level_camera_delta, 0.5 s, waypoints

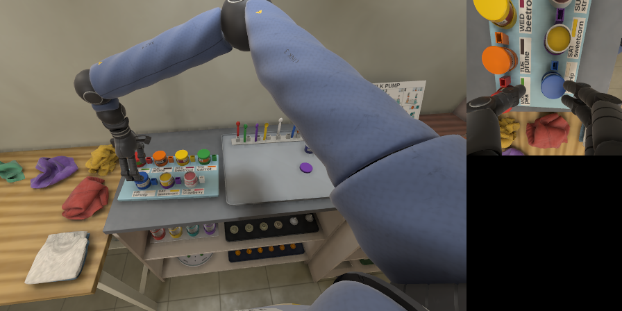R -376 619 524, -1 100 0, 6 0 -100, 69, tips 0 -47 177, 15 45 178, -15 45 178. Base. Head -15 46. Camera 719, 0 72 69, 100 0 0

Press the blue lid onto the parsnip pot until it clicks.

R499515526500500500501t500499500i500501500m500501500 B500500500
